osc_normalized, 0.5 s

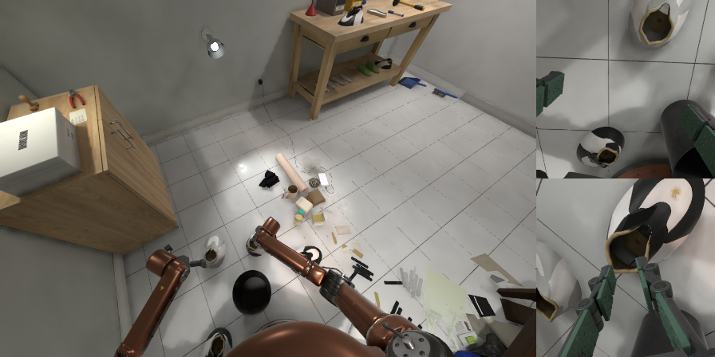R 669 -43 175, 11 25 -96, -38 -88 -28, 30. L 593 316 315, 0 0 -100, 0 -100 0, 138. Head -17 57. Camera 394 -20 1281, 51 -16 -84, -30 -95 0

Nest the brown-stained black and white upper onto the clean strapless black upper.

[0.044, 0.140, -0.105, 0.055, -0.014, -0.074, 0.57, 0.000, 0.000, 0.000, 0.000, 0.000, 0.000, -1.00, 0.000, 0.000]
